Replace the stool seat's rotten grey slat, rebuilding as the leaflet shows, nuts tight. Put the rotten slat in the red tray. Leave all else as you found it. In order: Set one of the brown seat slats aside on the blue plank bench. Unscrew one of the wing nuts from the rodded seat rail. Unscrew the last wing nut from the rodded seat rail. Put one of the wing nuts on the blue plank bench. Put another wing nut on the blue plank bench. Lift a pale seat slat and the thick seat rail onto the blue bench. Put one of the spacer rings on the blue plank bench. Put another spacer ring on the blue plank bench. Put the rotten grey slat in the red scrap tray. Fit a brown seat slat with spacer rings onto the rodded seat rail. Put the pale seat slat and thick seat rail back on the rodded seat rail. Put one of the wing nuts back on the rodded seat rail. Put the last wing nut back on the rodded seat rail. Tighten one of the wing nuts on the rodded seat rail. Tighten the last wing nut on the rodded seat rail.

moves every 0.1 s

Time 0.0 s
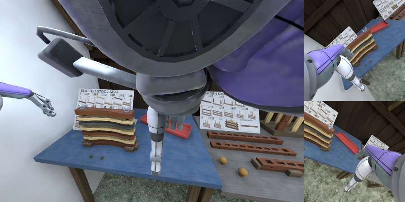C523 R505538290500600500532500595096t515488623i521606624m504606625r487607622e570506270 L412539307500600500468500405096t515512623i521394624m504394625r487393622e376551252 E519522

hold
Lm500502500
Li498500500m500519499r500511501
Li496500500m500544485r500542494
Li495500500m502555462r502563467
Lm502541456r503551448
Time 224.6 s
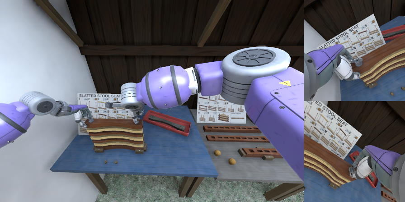C534 R478588345500600500509500600009t512529624i515563625m506544575r490540566e546517301 L414594346514599500496500400022t515478624i515428625m507455563r490457555e378554253 E502533

R500500500500541499500t505502500i499501500e469525502
R501500500500531500500t507502500e479530502
R501500500500521500500t509503500e485524501
R501500500500514499500t511503500
R500500499500507499500t512504500e494508500
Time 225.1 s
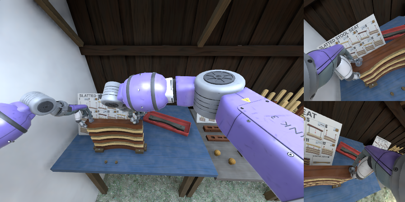C534 R478588345500600500557500582010t509529624i516563625m506544575r490540566e536528302 L414594347514599500496500400022t515479624i515428625m507455563r490457555e379554253 E502533

R501500500t514504500
Rt515504500
Rt516504499i497501500
R502501499500495501500t517500499i496506500 Lt504485497i501513497
R505501499501480505500t519493499i496513500e533508504 L500501500t501497500i500502500
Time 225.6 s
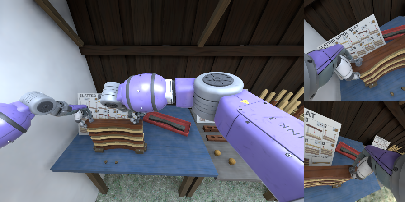C534 R479588345499600501555500584010t510529624i516564625m506544575r490540566e537529303 L414594347514599500496500400022t515479624i515428625m507455563r490457555e379554253 E502533

R508501498502468508500t520485499i496521499 L500500500t500501500i500499500
R509500498503462509500t518480499i496527499 L501498500t500501500i500499500
R507502498502466508500t510482499i500514499 L501496500t500502500i500498500
R508509498501481504500t492493501i502501500 L499495500t500502500i500498500
R507514499t487500501i503495501 L499492500t500506500i500495500m500501503r500501503
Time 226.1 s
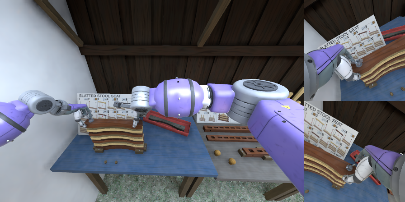C534 R482590344487599501504500600043t528507623i514587624m506544575r490540566e561534302 L414593346514599500496500400027t515482624i515425625m507455563r490457555e378553253 E502533

R503513499t487504501i501495501 L499485500t500505500i500496500m500501506r500501505
R501510500 L506482500501500501500t500503500m500500507r500501505
L521488498506499503500m500500506r500501505
L528497495510499505500m500500506r500501505
L521503490512499506500r500501504
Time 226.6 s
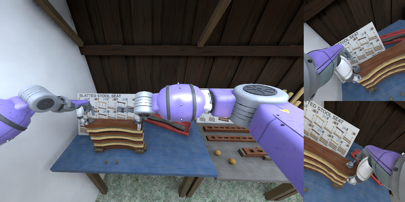C534 R483594344487599501503500600037t515511624i515582625m506544575r490540566e562536301 L421587346510599508497508400033t515486624i515421625m507456572r490459563e378553253 E502533

L509505487512499506500r500501503
L503506486512499506500
L501505489510500504500
L501502494505500502500
hold
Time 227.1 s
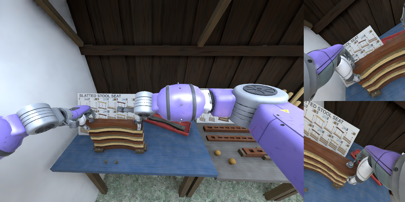C534 R483594344487599501503500600037t515511624i515582625m506544575r490540566e563536302 L423589341501597526497526403033t515486624i515421625m507456574r490460566e375548245 E502533

hold
hold
Rt499503500i500495500
Rt499508500i500490500
Rt500510500i500488500
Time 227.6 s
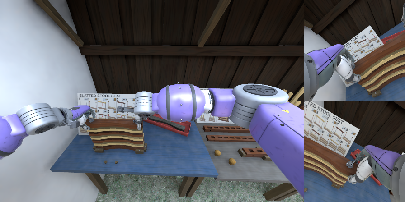C534 R483594344487599501503500600029t514516624i515576625m506544575r490540566e562536302 L423588341501597526497526403033t515486624i515421625m507456574r490460566e375548245 E502533

Rt500510500i500495500
Rt500503500i500495500
Rt501508499i502488498m500500499r500500499
Rt502521495i503475493m500500497r500500497
Rt503533489i505465486
R500501500t503531490i505469488m500500497r500500497
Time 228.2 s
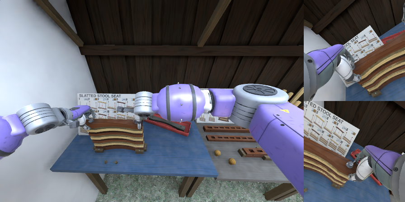C534 R483594344487599501504500600022t516520624i519571625m506544572r490540563e562536301 L423589341501597526497526403033t515486624i515421625m507456574r490460566e375548245 E502533

R500503499i504468489m500500497r500500497
R499504499t501531490i500468488m500500497
R498504499t500532490m500500497r500500497
Rt502537488i491465485m500500497r500501497 L499501500
Rt502538487i491464484m500500497
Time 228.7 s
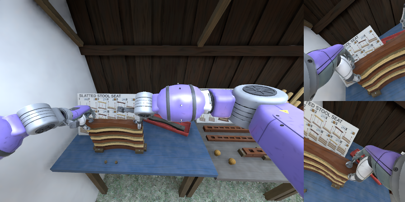C534 R483594344486599501504500600022t514520624i522571626m506544567r490541558e563536302 L423589341501597526497526403033t515486624i515421625m507456574r490460566e375548245 E502533

Rt504537487m500500497r500501498
Rt509533489i501467487m500500497r500501498
Rt509527493i500473491 L501500496
Rt509524494i500475492m500501498r500501499 L500500487
Rt508522495i499477493 L497500482
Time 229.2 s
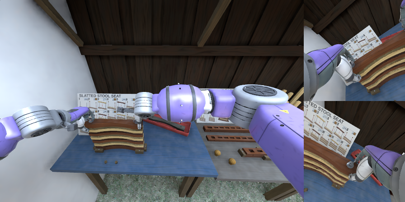C534 R483594344486599501503500600022t514520624i516571625m506544563r490543556e563536301 L423589337501597526497526403034t515486624i515418626m507456574r490460566e374545243 E502533

Rt508520496i501480495m500501499 L492500485
Rt507519496i501482495 L488500490i500504500
Rt507519496i502484496 L484500497i500505500
Rt506519496 L482500505i500506500
Rt505521495i502482495 L483500512
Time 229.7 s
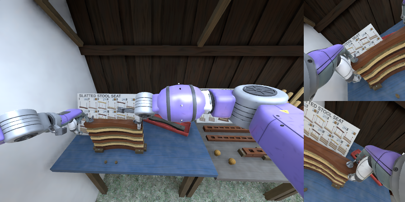C534 R483594344486599501503500600023t517519624i515571625m506545563r490543556e563536302 L416589335501597525497526403031t515486624i516424626m507456574r490460566e372535238 E502533

Rt505524494i503478494 L487500516
Rt504525494i503476493 L494500518i498498499
Rt505526494 L501500517i498496499
L508501514i498494500
Rt505524494 L514501508i499493501
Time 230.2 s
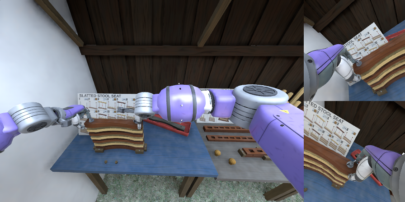C534 R483594344486599501503500600023t516520624i514571625m506545563r490543556e563536302 L416589343501597525497525403031t515486624i514424625m507456574r490460566e374544242 E502533

Rt505523495i504478494 L517500501i500493501
Rt504522495i503479494 L517500494
Rt504521495 L515500487i501496500
L511500484i502499500
L504500483i502502500
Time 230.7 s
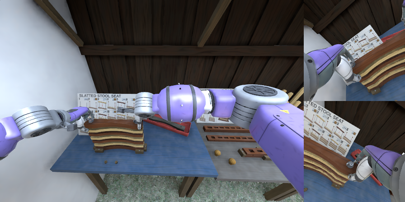C534 R483594344486599501503500600023t516519624i515570625m506545563r490543556e563536301 L422589338501597526498526403036t515486624i514414625m507456574r490460566e374546243 E502533

L497500484i502505500
L491500489i501508500
Rt504524494i503479494 L486500496i501510500
L481501503i499512500
R500503501500501500500t504526494i503478494 L479502509i498512499
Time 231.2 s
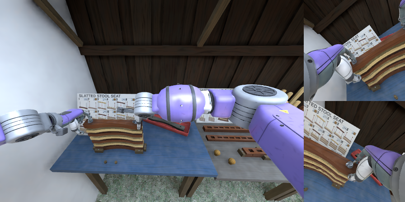C534 R483594344486599501502500600023t517519624i515570625m506545563r490543556e562536302 L418589335503596526495526404035t515486624i522416626m507456574r490460566e372535238 E502533

L480502515i495512499
Ri503477493 L482503518i493512499
Rt501523494i503477493 L487504518i491508499
Rt500521495i503478494 L492505516i491503499
Rt500520495 L497506512i490497500
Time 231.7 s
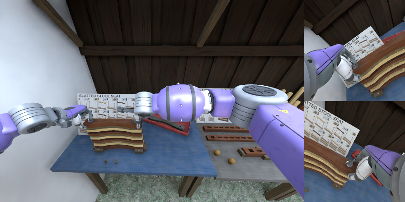C533 R482594344485599501503499600022t518521624i515572626m506545563r490543556e562536302 L419588342503596526494527404026t515486624i519434623m507456574r490460566e373544243 E502533

Rt500519496 L501506505i491492501
L504505497i492488502
R499502500 L509504489i494493500
L509501484i495497499
L504500483i496500499
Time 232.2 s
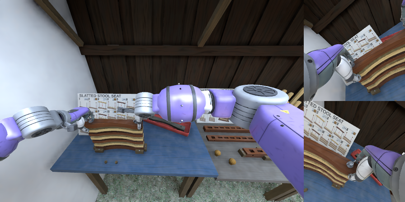C534 R483594344486599501503500600023t516520624i515571625m506545563r490543556e563536301 L423589338501597526497526403034t515486624i513419625m507456574r490460566e374547243 E502533

L496500485i497501499
L490500489i497503500
Rt501520496i503480495 L484500495i498506500
L479500502i498507500
Ri503481495 L480501509i499505499
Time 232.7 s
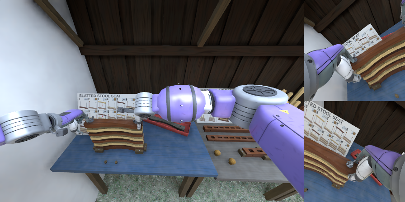C534 R483594344486599501503500600023t516520624i515571626m506545563r490543556e563537302 L417589335501597526496526403032t515486624i513422625m507456574r490460566e372535238 E502533

Rt500519496 L485501514i499502499
L492500518i499499500
Ri502481495 L499501518i499497500
L506501515i499496500
L512501510i500495500
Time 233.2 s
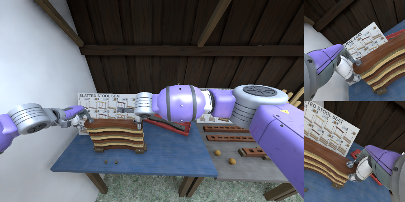C534 R483594344486599501503500600023t516520624i515571626m506545563r490543556e563537302 L416590342501597525497525403031t515486624i514424625m507456574r490460566e374545242 E502533

L516500503i500495500
L517500496
L517500489i501496500
Rt500518496 L513500484
L506501482i502501501
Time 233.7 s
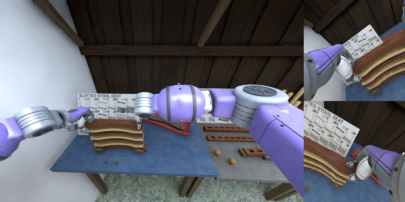C534 R483594344486599501503500600023t516519624i515570626m506545563r490543556e563536301 L422590338501597526498526403036t515486624i513415625m507456574r490460566e375548243 E502533

L499501484i502504501
L493501487i502507501
Rt500520496i503481495 L487501493i502510500
Rt500522495 L483501500i500511500
L480502506i498513499
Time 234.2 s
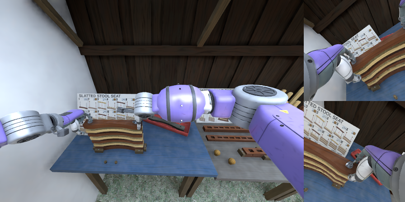C534 R483594344486599501503500600024t516519624i515570625m506545563r490543556e562536302 L419589335502596526495526404036t515486624i521414626m507456574r490460566e372536238 E502533

Rt499523495i502480495 L479502512i495513499
L481503517i493513498
Ri502479494 L485504519i491512498
Rt498520496i503479494 L489505517
Rt498518496i503480494 L496506512i491505499e505521511
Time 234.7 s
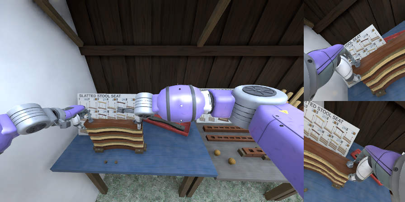C534 R483594344486599501503500600023t515520624i515571626m506545563r490543556e562537302 L416589342502596526495526404030t515486624i516427624m507456574r490460566e374545242 E502533

Rt499516496i503482495 L505506505i495501500e504515509
Rt499516497i503483496 Li497501500
Rt500519496i503481495 L503500500i498499500
Rt500523495i503478494 L501499500i498499500
Rt500524494i503477493 Li498498500
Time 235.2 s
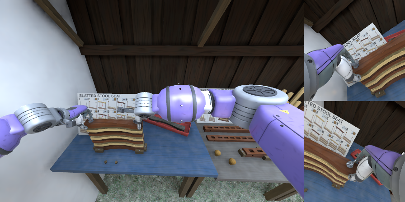C534 R483594344486599501504500600023t515519624i515570625m506545563r490543556e563537301 L418590343501597526497526403031t515486624i514425625m507456574r490460566e375549244 E502533

Li500497500
Rt500523495 Li501496500
hold
L501501500
Rt499521495i503479494
hold
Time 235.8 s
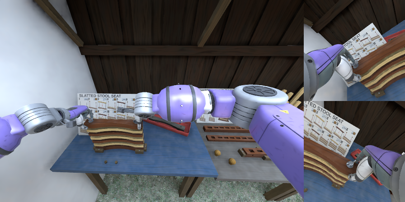C534 R483594344486599501504500600023t515519624i515570625m506545563r490543556e563536301 L418590343501597526497526403033t515486624i515421625m507456574r490460566e375549244 E502533

hold
Rt499520496 L499493500t500495500i500504500
Ri503480495 L498487501500499500500t500489500i500510500
L499486503497492499500t500488500i500512500
L501490505493485498500t500489500i500511500
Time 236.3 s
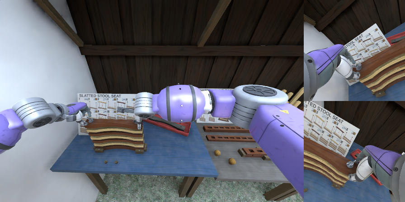C534 R483594344486599501504500600023t515520624i515571626m506545563r490543556e563537302 L418586343500597523505523403017t515475624i515431625m507456574r490460566e376550245 E502533

L502494506491482498500t501497499i501504499
Rt498518496i503480495 L502497506491481498500t501486496i502514496m500500498r500500498
L501498506491481498500t500498500i500503500m499500500r500500501
Ri503481495 L500498507491481498500t501494499i501506499r500500499
L500499507491482499500t502484495i503515495m500500498r500499498
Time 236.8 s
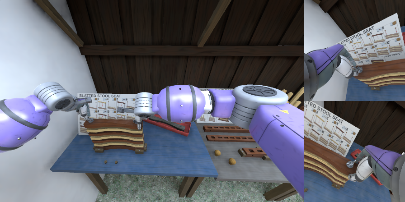C534 R483594344486599501504500600023t515520624i515571626m506545563r490543556e563536302 L418584346500600506539506408003t516466623i516441624m506456574r490460565e384561261 E502533

L500499506492483499500t500502501i500498501m500500501r500500501
L500499503495489499500t500494499i500505499m500500499r500500499
Lt499510503i498490503m500500502r500501502
L500500500t499507502r500500501
hold
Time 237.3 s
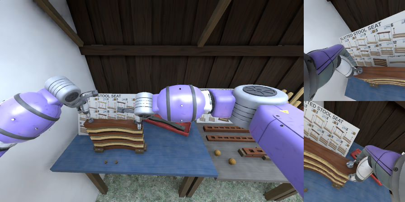C534 R483594344486599501504500600023t515520624i515571626m506545563r490543556e563537302 L418584347500600500550500413006t515468624i516439625m506456574r490460566e389563268 E502533

Li499497501
L501501500501502501500t500503500i499496501
L503502498505510501500t500508500i499491500
L505503496509519502500t500513500i500487500
L503505494511524503500t500514500i500487500
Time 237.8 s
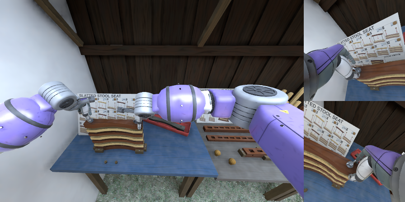C534 R483594344486599501504500600023t515520624i515571626m506545563r490543556e563536301 L420584346498600509533509406022t515479625i515427625m506456574r490460566e386562263 E502533

L500506494511525503500i500491500
L497506494512525502500
L497506494511524502500
L498504496507515501500
L499502499503506500500
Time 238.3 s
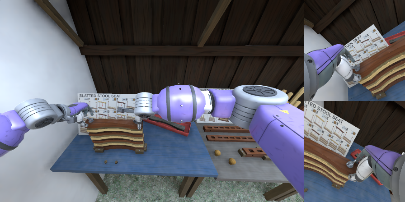C534 R483594344486599501504500600023t515520624i515571626m506545563r490543556e563537302 L419587344501597526497526403033t515486624i515421625m506456574r490460566e376552246 E502533

hold
hold
hold
Le502507500
L500500501e505517500
Le507526499
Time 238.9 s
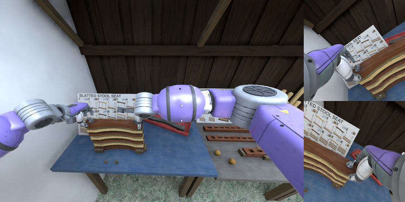C534 R483594344486599501504500600023t515520624i515571626m506545563r490543556e563537302 L419587344501597526497526404033t515486624i515421625m506456574r490460566e377554245 E502533

Le510531500
Le513534501
L500499500e516535502
Le518533503
hold
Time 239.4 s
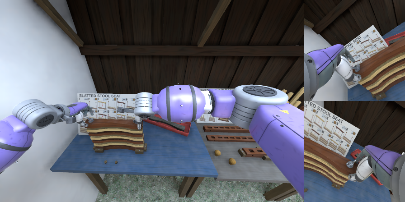C534 R483594344486599501504500600023t515520624i515571626m506545563r490543556e563537301 L419587344501597526497526404033t515486624i515421625m506456574r490460566e384571245 E502533

hold
hold
hold
L502503498
L505505496
L507505494
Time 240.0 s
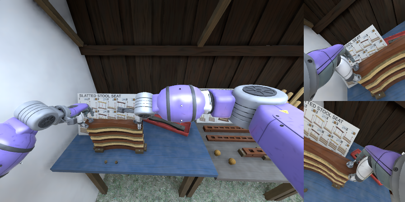C534 R483595344486599501504500600023t515520624i515571626m506545563r490543556e563537302 L420588343501597526497526404033t515486624i515421625m506456574r490460566e385573245 E502533

L507504493
L506503489
L505502486
L502501485
L499500487
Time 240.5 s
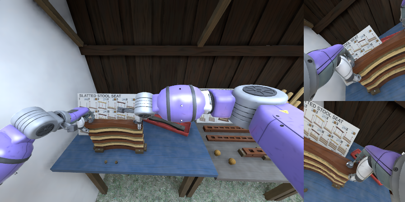C534 R483594344486599501504500600023t515519624i515571626m506545563r490543556e563537301 L423589337501596526497526404034t515486624i515417625m506456574r490460566e384574240 E502533

Rt499519496i503480494 L496500489i500504500
Rt499520495 L492500491i500505500
Ri503479494 L489500495i500506500
Rt499523495i503478494 L487500499i500507500
Rt499525494i503476493 L486500504i500507500
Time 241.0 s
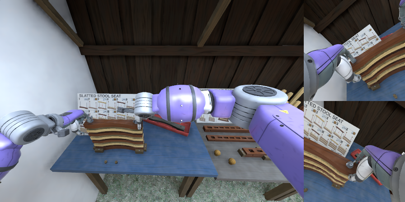C534 R483595344486599501504500600023t515519624i515570625m506545563r490543556e563537302 L419589334501597526497526404033t515486624i516420626m506456574r490460566e382572235 E502533

Rt499526494 L486501507
Rt499524494 L488501511i499501500
Rt499522495i504477493 L491500513i498498500
Rt499521495i504478493 L495500514i498496500
Rt499520496i504479494 L499500514i498495500
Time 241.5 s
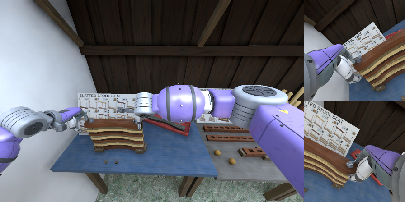C534 R483595344486599501504500600023t514520624i515571625m506545563r490543556e563537302 L414589339501597526497526403030t515486624i515427625m506456574r490460566e382570238 E502533

Rt499519496 L504500512i499494500
Rt499521495 L507500509i499493500
Ri503478494 L511501506i500493500
Rt499522495 L512501502
Ri503477493 L513500497i501496500
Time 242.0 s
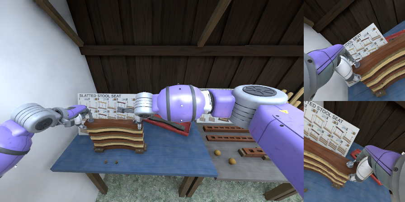C534 R483595344486599501504500600023t515520624i515571625m506545563r490543556e563537302 L418590343501597526497526403033t515486624i514420625m506456574r490460566e384572243 E502533

L513500494i501497500
L511500491
L510500488i501501500
L506500486i502503500
L502500486i502505500
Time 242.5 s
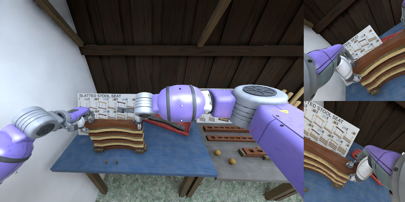C534 R483595344486599501504500600023t515519624i515570625m506545563r490543556e563537301 L422590338501596526497526404036t515486624i514415625m506456574r490460566e384573241 E502533

L497501488i502506500
L493501490i501508500
L490501494i500509500
L488500498i500509500
L486500502i499508500
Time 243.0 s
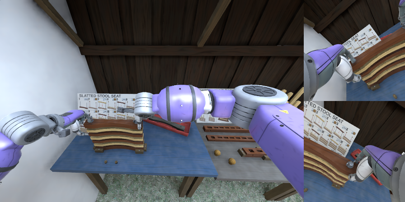C534 R483595344486599501504500600023t515519624i515570625m506545563r490543556e563537302 L419590334501597526497526404033t515486624i516421625m506456574r490460566e382571235 E502533

L486500506
L487501509
L490500512i498499500
L494500514i498496500
L498500514i498494500
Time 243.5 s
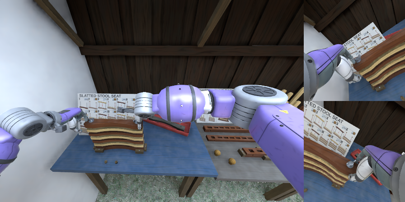C534 R483595344486599501504500600023t515519624i515570625m506545563r490543556e563537302 L414590339501597526497526403029t515486624i515428625m506456574r490460566e381570237 E502533

L502501513i499493500
L506501510i499492500
L510500506i500493500
L511500503i500494500
L508500502
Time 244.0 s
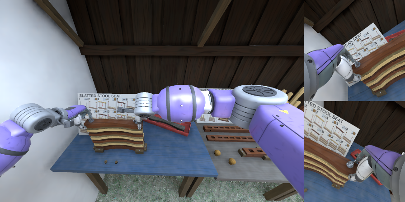C534 R483595344486599501504500600023t515519624i515570625m506545563r490543556e563537302 L417590343501597526497526403033t515486624i514420625m506456574r490460566e383571243 E502533

Li501497500
L501500500
hold
L500499500t500497500i501502501
L500493500t500491500i501509501
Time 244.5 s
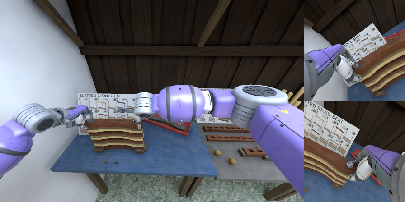C534 R483595344486599501504500600023t515519624i515570625m506545563r490543556e563537302 L418590343501597526497526403034t515486624i514417625m506456574r490460566e383572243 E502533

L499488501499499500500t500488500i501512500
L500487502496493499500t500489500i500512500
L502489504493486499500t500491500i500513500
L502494506492482499500t501494498i501510498m500500499r500500499
L501497507491481498500t502480494i503522493m500500497r500500497
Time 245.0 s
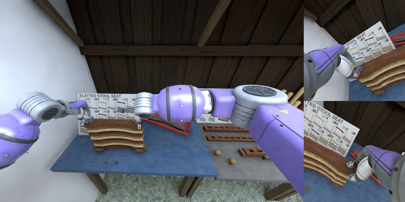C534 R483595344486599501504500600023t515519624i515570625m506545563r490543556e563537302 L418584344499598518514518403010t515471624i515435626m506456574r490460566e386571252 E502533

L501498506491481498500t500501500i500502500m500500501r499500500
L501498506491481498500t500494498i501508498m500500499r500500499
L501499506491481498500i500503500m500500498r500500498
L500499505492483498500t499504502i499494502m500500501r500500501
L500499503495490499500t499507503m500500502r500500502
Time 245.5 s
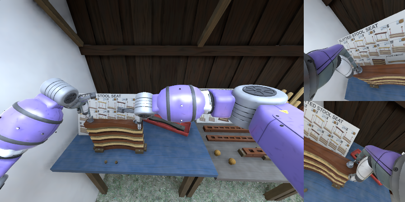C534 R483595344486599501504500600023t515519624i515570625m506545563r490543556e563537301 L418584346500600501547501412000t516463622i517445623m506456572r490460564e395573268 E502533

L500500501498496500500
hold
Li500499500
hold
L500501501
L500505501500497500500
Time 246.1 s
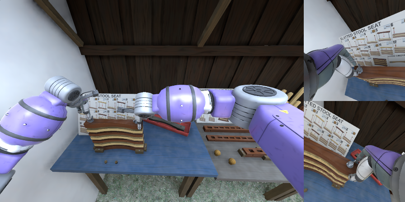C534 R483595344486599501504500600023t515519624i515570625m506545563r490543556e563537302 L418584347500600500551500414008t515470624i515437626m506456574r490460566e396572270 E502533

L500509500500495500500
L501510500500498500500
L501509500500506500500
L500506501500526500500
L499503500500543500500
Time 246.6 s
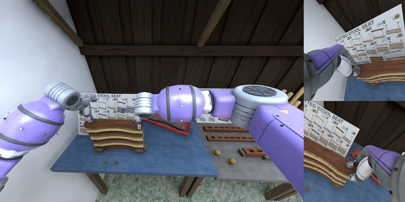C534 R483595344486599501504500600023t515519624i515570625m506545563r490543556e563537301 L419588347500600499531499405008t515470625i515437626m506456574r490460566e394573266 E502533

L499500500501546500500
L500499500501540499500
L500499500500537499500
L500500500500535499500
L500500500501534499500
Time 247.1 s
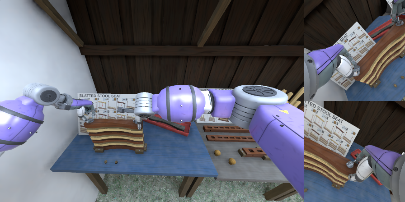C534 R483595344486599501504500600023t515519624i515570625m506545563r490543556e563537302 L419588347500600500462500408009t516470625i515436626m506456574r490460566e387568260 E502533

L500500500501532500500i500501499
L500500500500531500500t498500499i500502499
L501500500500531500500
L501500500500532500500t495500499
L501499500500532500500t495499500
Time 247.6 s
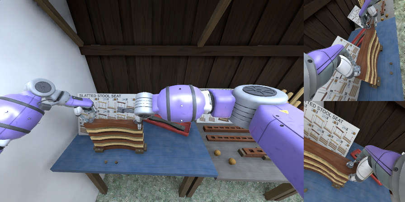C534 R483595344486599501504500600023t514519624i515570625m506545563r490543556e563537301 L419588347500600500418500443010t520470624i515435625m506456574r490460566e390566266 E502533

L501499500500526500500t496495499i501506498m500500499r500500499
L501499500500518500500t496489497i502511497m500500497r500500497
Lt496486496i503514496
L501500499500504500500i502514496m500500497r500500497
Lm500500497r500500497
